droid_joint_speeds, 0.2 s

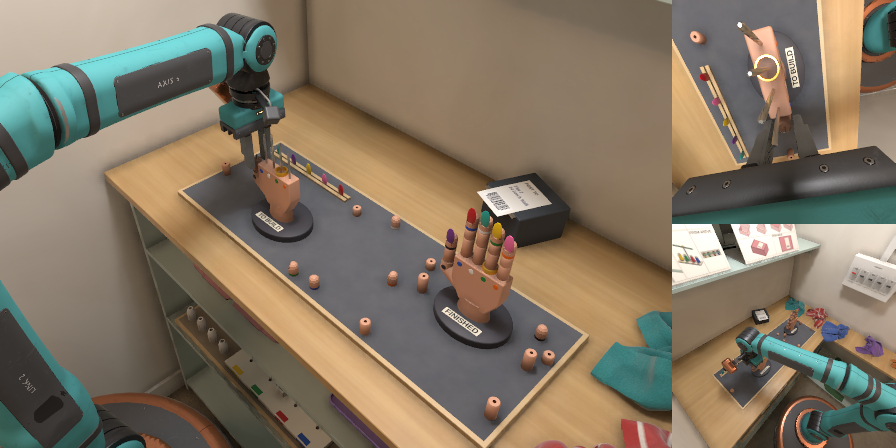R joints -30 -10 107 0 83 -78, 490 244 982, 0 0 -100, -95 -30 0, 26. Camera 224 -632 1604, 33 68 -66, 90 -44 0

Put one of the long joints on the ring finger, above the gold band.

[0.04, -0.01, -0.30, 0.00, 0.31, -0.04, 0.76]
